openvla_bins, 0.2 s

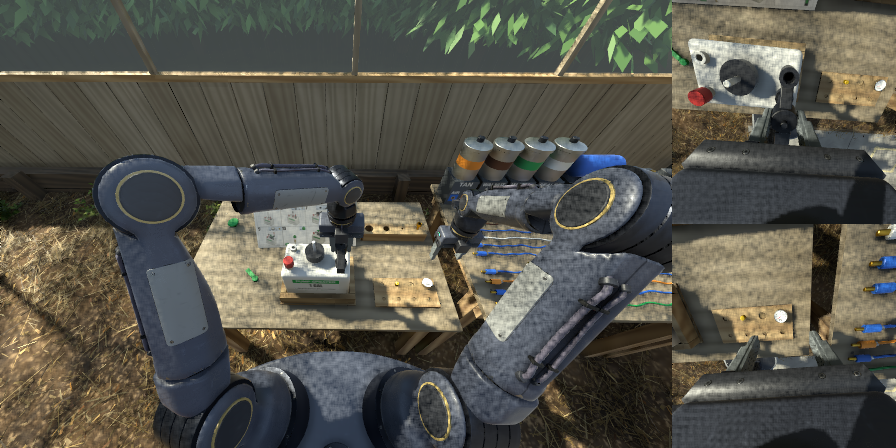R 348 99 712, 0 66 75, 100 0 0, 72. L 15 66 639, 0 66 75, 100 1 -2, 34. Base. Head 0 49. Camera 798, 0 -66 -75

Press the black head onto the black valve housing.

128 128 128 128 128 128 166 128 132 133 128 128 128 3 128 128 128 128 128
